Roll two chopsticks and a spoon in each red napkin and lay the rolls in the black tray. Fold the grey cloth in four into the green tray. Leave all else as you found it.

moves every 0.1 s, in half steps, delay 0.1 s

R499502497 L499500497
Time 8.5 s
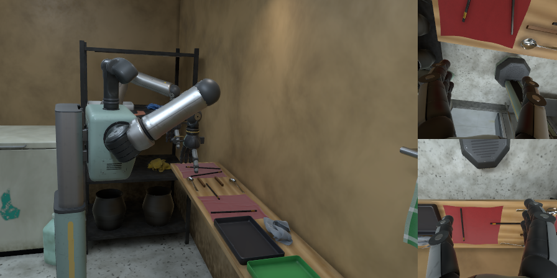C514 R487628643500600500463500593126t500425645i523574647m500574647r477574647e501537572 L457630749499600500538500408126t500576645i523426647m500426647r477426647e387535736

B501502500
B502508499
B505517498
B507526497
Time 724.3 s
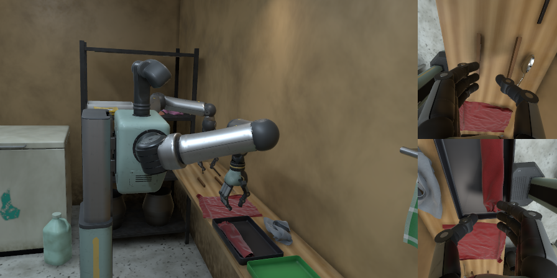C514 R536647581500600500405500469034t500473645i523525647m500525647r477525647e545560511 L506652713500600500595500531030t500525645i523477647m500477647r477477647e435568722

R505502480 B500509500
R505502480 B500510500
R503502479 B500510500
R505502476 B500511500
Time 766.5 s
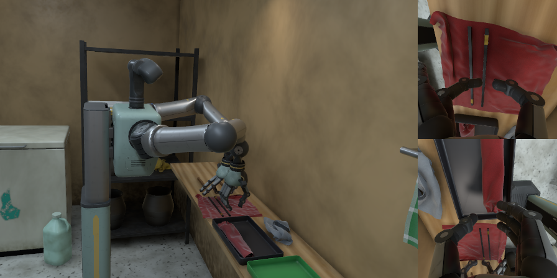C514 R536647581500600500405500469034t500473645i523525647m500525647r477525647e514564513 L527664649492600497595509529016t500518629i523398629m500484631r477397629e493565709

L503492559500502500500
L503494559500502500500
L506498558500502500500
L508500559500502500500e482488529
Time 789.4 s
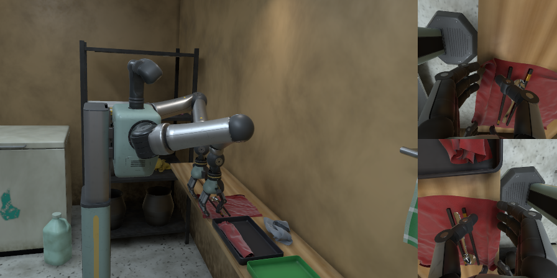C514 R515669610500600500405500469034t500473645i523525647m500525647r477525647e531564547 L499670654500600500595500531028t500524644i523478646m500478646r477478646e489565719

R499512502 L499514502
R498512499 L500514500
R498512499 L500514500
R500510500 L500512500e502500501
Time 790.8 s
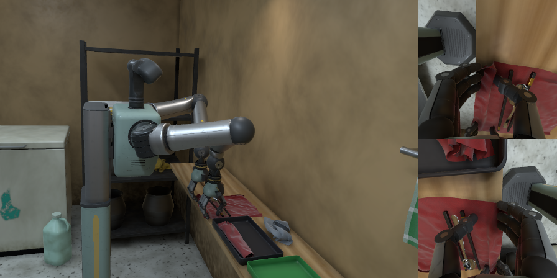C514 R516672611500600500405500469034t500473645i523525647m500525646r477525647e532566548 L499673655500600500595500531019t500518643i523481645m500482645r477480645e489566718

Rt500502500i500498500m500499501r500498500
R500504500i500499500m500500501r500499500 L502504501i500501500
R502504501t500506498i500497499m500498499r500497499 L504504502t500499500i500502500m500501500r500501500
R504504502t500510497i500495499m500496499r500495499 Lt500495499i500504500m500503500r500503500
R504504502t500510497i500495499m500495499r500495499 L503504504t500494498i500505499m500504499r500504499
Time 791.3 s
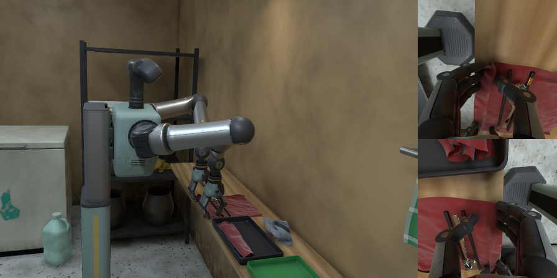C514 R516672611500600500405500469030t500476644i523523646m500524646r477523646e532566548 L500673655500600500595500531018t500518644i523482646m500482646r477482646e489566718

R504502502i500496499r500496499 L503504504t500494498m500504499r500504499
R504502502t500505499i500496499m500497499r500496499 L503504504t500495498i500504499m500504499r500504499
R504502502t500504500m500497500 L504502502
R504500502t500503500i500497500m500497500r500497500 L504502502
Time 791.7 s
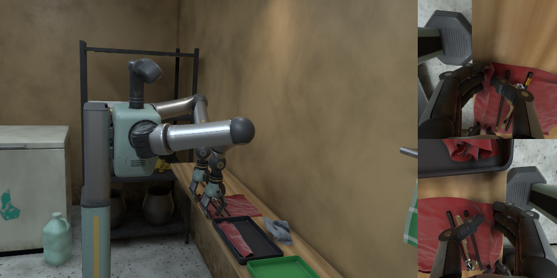C514 R517672611500600500405500469016t500485642i523518645m500519645r477518645e532566548 L501673655500600500595500531007t500511642i523487645m500487645r477486645e489566719

R505500503t500503500m500497500r500497500 L504502502t500498500i500502500m500502500r500502500
R505502503i500497500r500497500 L504502502
R504502502t500503500i500497500m500497500r500497500e498492504 L504502502
R504502502i500497500 Lt500498500i500502500m500502500r500501500
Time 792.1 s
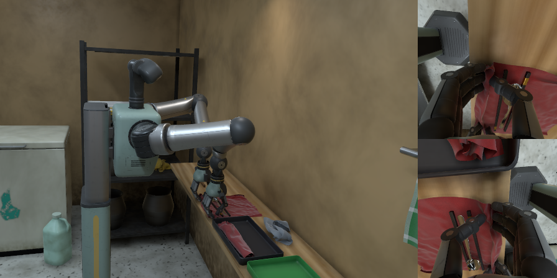C514 R519672612500600500405500469011t500488642i523515645m500516645r477515645e532566548 L502673655500600500595500531003t500510641i523488645m500489645r477488645e489566719

Rt500503500m500497500r500498500 L501502503r500501500
R501502503i500497500m500497500r500497500 L502502501r500502500
Rt500503500 L500502500t500498500i500502500m500502500
Ri500497500m500497500r500497500 Lr500502500
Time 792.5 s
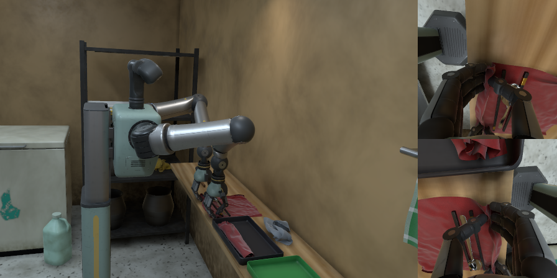C514 R520672612500600500405500469005t500491642i523512645m500513645r477512645e532565549 L503673656500600500595500531000t500508641i523490645m500490645r477489645e489566719

Rt500503499
Rt500503499i500497500m500497500r500497500 Lt500498500i500502500m500502500r500502500
L499502502
Ri500498500r500498500 Lt500497499m500503500
R500502500t500503500i500498500m500497500r500498500 Li500501500r500501500
Lt500497499i500501500r500501500
Rt500503499m500497499 Lm500504499
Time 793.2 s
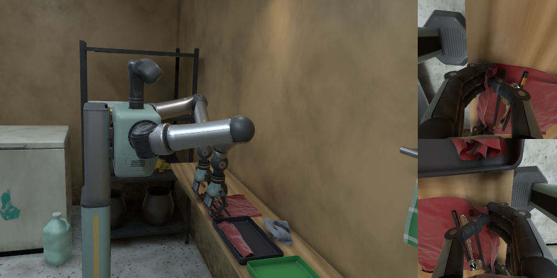C514 R520672612500600500405500469000t500493642i523508645m500511646r477508645e532565549 L503673656500600500595500531000t500508642i523493645m500490646r477492645e489566719

R498502499t500504499i500498500m500496499r500498500 Li500501500r500501500
Lt500496499
Rm500495499 Li500501500r500501500
Rt500504498r500498499
Rt500505498i500499499 Li500501500m500505499r500501500
R498498499 L498500499
R498494499i500499500r500499500 L498494499i500501500r500501500
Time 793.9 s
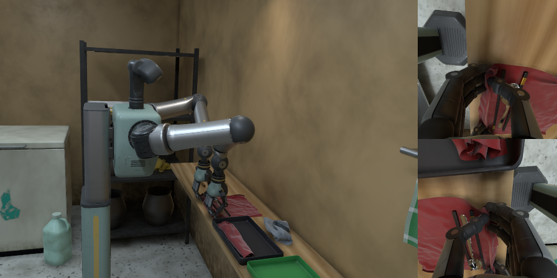C514 R520672612500600500405500469000t500494643i523505645m500511647r477505645e532565549 L503673656500600500595500531000t500507643i523494645m500490646r477493645e489566719

R499488502m500494498 L498488499t500495498
R497486501 L497486501i500501500m500506498r500501500
R498488499i500499500 L497488501
R498490499 L498490499i500501500r500501500
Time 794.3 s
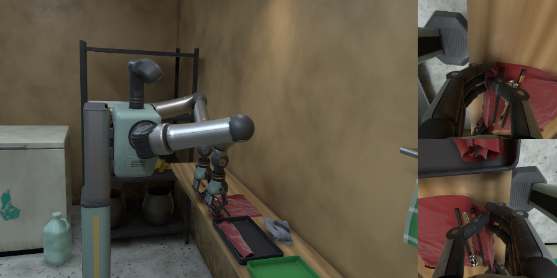C514 R520669612500600500405500469000t500494643i523505645m500511647r477505645e531563548 L503670656500600500595500531000t500507643i523495645m500490647r477494645e488564720

hold
hold
Rm500493498
hold
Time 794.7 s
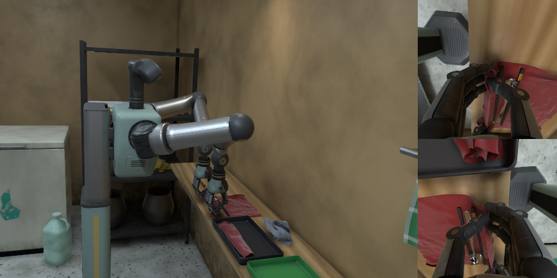C514 R520668612500600500405500469000t500494643i523504645m500511647r477504645e531563548 L503669656500600500595500531000t500507643i523496645m500490647r477495645e488564720

R499500502t500505498 L500500500
R502498501498500504500r500499500 L504498502498500504500
R505494503498500508500 L507494503497500507500
R509494504498500510500 L509494504498500510500
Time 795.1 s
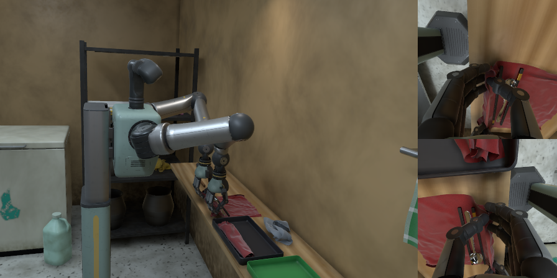C514 R520667612497600499405497469000t500494643i523504645m500511647r477504645e531562548 L504668656497600499595503531000t500507643i523496645m500490647r477495645e488564720

R512494503495500511500 L512494503497500512500
R510494502494500513500 L514494504496500514500
R512494503496500514500i500499500 L514494507496500514500
R512498503497500512500 L514496507497500512500
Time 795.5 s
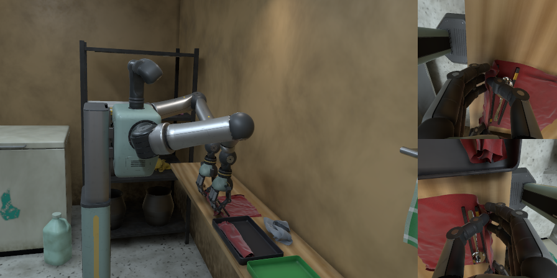C514 R523666613487599496406487470000t500494643i523504645m500511647r477504645e531562549 L507667657487599496594513531000t500507643i523496645m500490647r477495645e488564721

R514500504497500512500 L515498505495500511500
R514500504496500514500 L515500505494500513500
R515500505496500514500 L516500508496500514500
R515500505494500513500 L516502508498500513500
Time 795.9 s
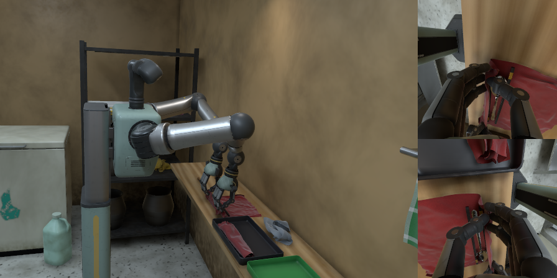C514 R526665614479597493407478470000t500494643i523503645m500511647r477504645e532563551 L510666658479598493593522530000t500507643i523496645m500490647r477495645e488565721

R515500505495500511500 L517502506497500512500
R515502505497500512500 L515502505496500514500
R513506506496500514500 L515504505496500514500
R513508506496500514500 L515506505497500512500
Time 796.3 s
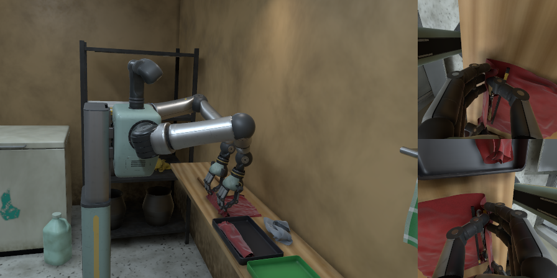C514 R530666615468594490410466471000t500494643i523503645m500511647r477504645e533564558 L514666660468594490589534529000t500507643i523496645m500490647r477495645e490567717

R514508504497500512500t500505498 L515508505497500512500
R512506503496500509500 L514506504495500511500
R509506504497500507500 L510506502497500507500
Rm500492497r500499500 L504504502498500504500
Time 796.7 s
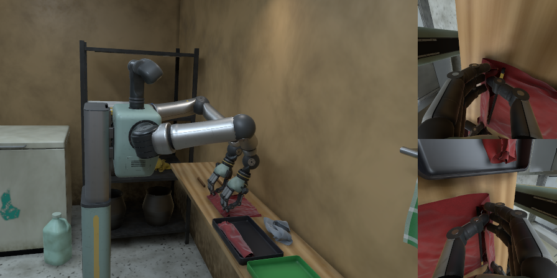C514 R532667616461591487413459472000t500495643i523503645m500511647r477504645e534566564 L517667660461591487587541528000t500507643i523496645m500490647r477495645e493569713

Rt500505498
R498502499500500500500
hold
Rt500506498
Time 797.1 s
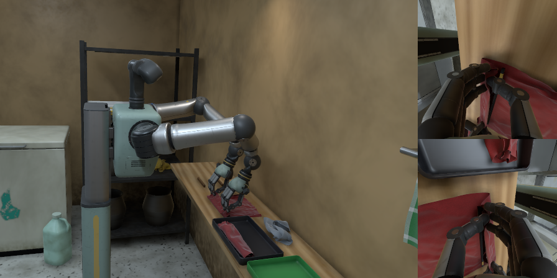C514 R533667616460591487414458472000t500495643i523503645m500511647r477503645e534566565 L517668660460591487586542528000t500507643i523496645m500490647r477495645e493569713

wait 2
R500502500i500499500m500491497r500499500 L501502503
R502502501 L503504504
R505504503t500506497 L505504503
R507504503 L505504503
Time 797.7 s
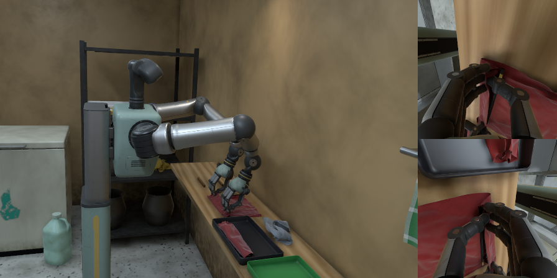C514 R533667616460591487414458472000t500495643i523503645m500512648r477503645e534566565 L518668661460591487586542528000t500507643i523496645m500490647r477495645e493569712

R508502502t500503498i500501500m500492497r500501500 L507502503t500498499i500499500m500505498r500499500
R506500501t500498500i500504501m500495498r500504501 L507502503t500503501i500496501m500502499r500496501
R505500503500500500500t500492502i500509502m500500499r500509502 L505500503t500507503i500492502m500498500r500493502
R507500503t500495502i500505502m500497499r500505502 L505500503i500494502m500499500r500495502
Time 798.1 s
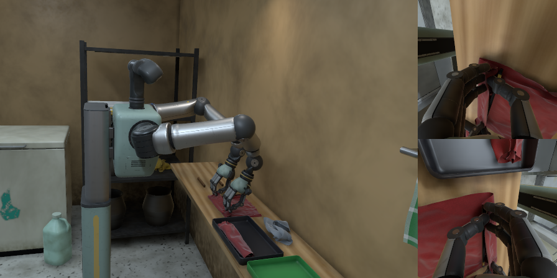C514 R535668617460591487414458472000t500494643i523504645m500512648r477504645e535566566 L520668661460591487586542528000t500507643i523495645m500490647r477494645e493569711

R507502503t500492502i500506501m500501500r500506501 L508500502t500508502i500493501m500495500r500494501
R507502503t500497500i500502500m500501500r500502500 L508500502t500503500i500498500m500499500r500498500
R507500503t500495500i500505500m500504500r500505500 L507502503t500504500i500496500m500496500r500496500
R507500503t500499500i500501500m500501500r500501500 L509502504t500501500i500499500m500499500r500499500e503494488
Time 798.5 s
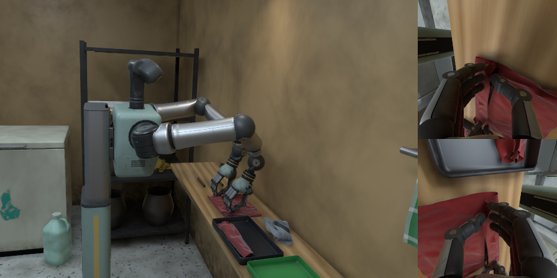C514 R537668617460591487414458472006t500487645i523511647m500511647r477511647e535567568 L522668662460591487586542528010t500515645i523487647m500487647r477487647e494569710

R509500504t500496500i500504500m500503500r500504500 L509500504t500504500i500496500m500496500r500496500e504494486
R512500503t500499500i500501500m500501500r500501500 L510498502t500501500i500499500m500499500r500499500e503496488
R512500503501500498500t500495500i500504500m500505500r500504500 L512500503501500498500t500504500i500496500m500496500r500496500
R514498504502500496500t500499500i500501500m500501500r500501500 L514498504502500496500t500501500i500499500m500499500r500499500
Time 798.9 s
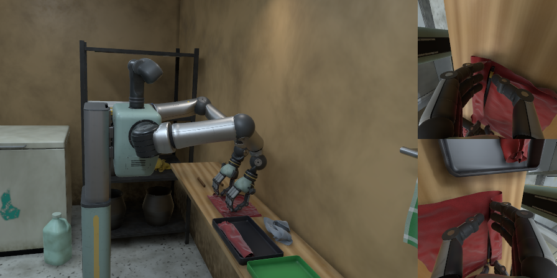C514 R540667618460591487414458472011t500485645i523514647m500514647r477514647e535566570 L525668663460591487586542528015t500517645i523485647m500485647r477484647e495568707

R515494505501500494500t500496500i500504500m500504500r500504500 L514496502503500495500t500504500i500496500m500496500r500496500
R514494507502500492500t500499500i500501500m500501500r500501500 L517494501503500493500t500501500i500499500m500499500r500499500
R514492507502500490500t500496500i500504500m500504500r500504500 L517492501502500490500t500504500i500496500m500496500r500496500
R515492505504500491500t500499500i500501500m500501500r500501500 L517492501502500490500t500501500i500499500m500499500r500499500
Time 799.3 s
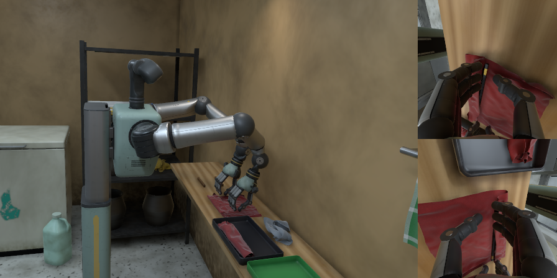C514 R544666620464593488412462472017t500482645i523517647m500517647r477517647e534565570 L529667663464593489588538529020t500520645i523482647m500482647r477482647e495567706

R517490506505500489500t500496500i500504500m500504500r500504500e495482496 L517492501503500488500t500504500i500496500m500496500r500496500
R518488504503500488500t500499500i500501500m500501500r500501500e495480496 L520490500503500488500t500501500i500499500m500499500r500499500
R518484504504500486500t500496500i500504500m500504500r500504500 L520486500504500486500t500504500i500496500m500496500r500496500
R520484505505500485500t500499500i500501500m500501500r500501500 L521482499505500485500t500501500i500499500m500499500r500499500
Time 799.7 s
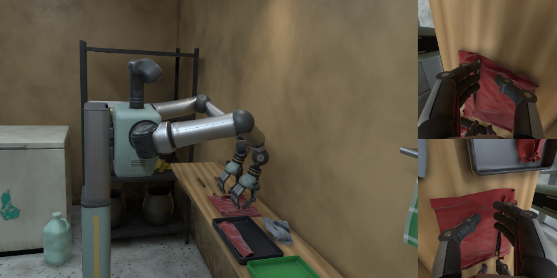C514 R548664621471595491409469471023t500479645i523520647m500520647r477520647e534562569 L533665664471595490591531529026t500522645i523479647m500479647r477479647e494565706

R521482503505500485500t500496500i500504500m500504500r500504500 L519482498505500485500t500504500i500496500m500496500r500496500
R521482503505500485500t500499500i500501500m500501500r500501500 L521482499505500485500t500501500i500499500m500499500r500499500
R519482502505500485500t500496500i500504500m500504500r500504500 L521482499505500485500t500504500i500496500m500496500r500496500
R516482503504500486500t500499500i500501500m500501500r500501500 L516482499504500486500t500501500i500499500m500499500r500499500
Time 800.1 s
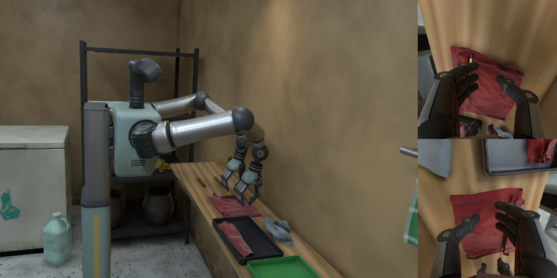C514 R553660621482598494407481470028t500476645i523522647m500522647r477522647e533559565 L538661664482598494593519530031t500525645i523476647m500476647r477476647e493561707

R514486502503500488500t500496500i500504500m500504500r500504500 L514486498503500488500t500504500i500496500m500496500r500496500
R513490502502500490500t500493500i500506500m500506500r500506500 L512488499502500490500t500506500i500494500m500494500r500494500
R506494501t500493500i500507500m500507500r500507500 L505494498i500495500m500495500
R500498500501500498500 L500500500501500498500
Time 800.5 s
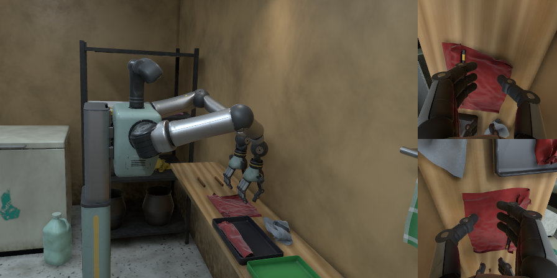C514 R557656622491600497405490469036t500473645i523526647m500526647r477526647e532557562 L542657663491600497595510531039t500529645i523472647m500472647r477472647e492558707

hold
hold
R504510502501500498500 L506508501501500498500
R512518503 L516516499
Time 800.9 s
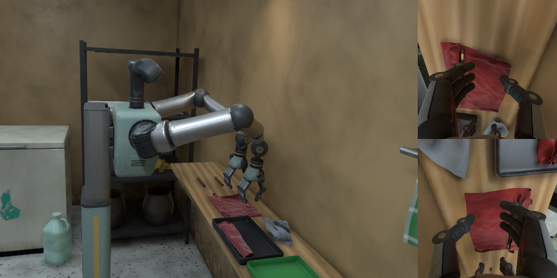C514 R557656622492600498405491469045t500468645i523531647m500531647r477531647e532557562 L543657663492600497595509531045t500532645i523469647m500469647r477469647e492559707

R518522504501500498500 L523522498501500498500
R522524504 L527524499500500496500
R521526503500500496500 L527526499
R518526504 L525528499502500496500
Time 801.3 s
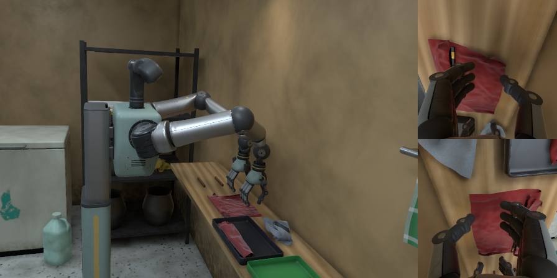C514 R562661623493600498405493469046t500468645i523531647m500531647r477531647e533560565 L548662663494600498595507531045t500532645i523469647m500469647r477469647e495563703

R514524504502500496500 L521524499
R510524502 L513524500
R506520501 L507522499
R502520501 L503520499
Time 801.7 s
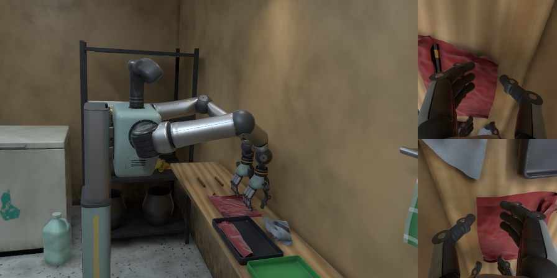C514 R565666624495600498405495469046t500468645i523531647m500531647r477531647e534563566 L553667663495600499595506531045t500532645i523469647m500469647r477469647e497566699

R498520499 L500518500
R498518499 L498518499
R500516500 L499518502
R500514500 L499516502
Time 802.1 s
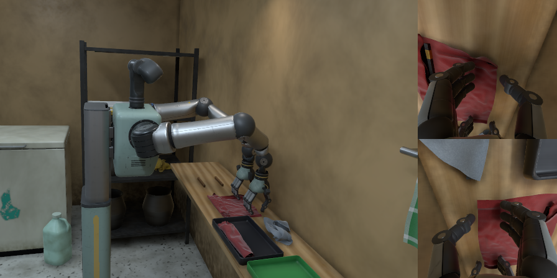C514 R566670624495600499405495469046t500468645i523531647m500531647r477531647e534565567 L553671663495600499595506531045t500532645i523469647m500469647r477469647e497568698

R498510499 L497512501
R497508501 L498508499
Rt500499500 L498508499t500501500
R497508501
